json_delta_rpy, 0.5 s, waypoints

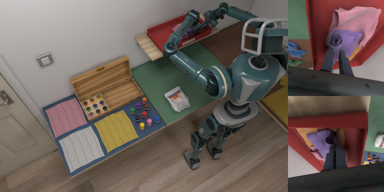R 600 -37 392, 30 42 -85, -91 -14 -39, 3. L 583 53 419, 35 -31 -88, 94 14 32, 16. Base. Camera -501 871 1570, 50 -21 -84, -37 -93 2

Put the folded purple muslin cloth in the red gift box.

{"right": {"position": {"x": 0.1, "y": 0.1, "z": -0.6}, "rotation": {"roll": 0.6, "pitch": -0.4, "yaw": 0.4}, "grip": 0.05}, "left": {"position": {"x": 2.1, "y": -0.8, "z": 3.6}, "rotation": {"roll": -1.1, "pitch": 0.6, "yaw": -0.2}, "grip": 0.06}, "base": {"forward": 0.1, "left": -0.1, "turn_left": 0.0}}
